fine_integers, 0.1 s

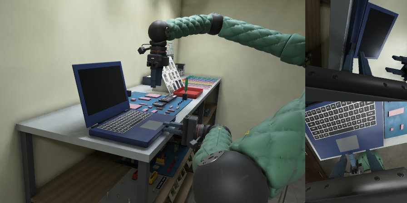R 726 109 192, 0 0 -100, 0 -100 0, 50. L 655 154 31, 100 0 0, 0 0 100, 14. Base. Camera 392 999 343, 35 -91 -23, -93 -37 6
72647,10856,19201,-31397,10,36,5009,65515,15378,3098,12083,12150,12083,1390,0,0,0

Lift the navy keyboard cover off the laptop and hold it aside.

72651,10861,19201,-31398,10,41,5009,65937,15325,3050,12085,12151,12079,1390,1,-6,0
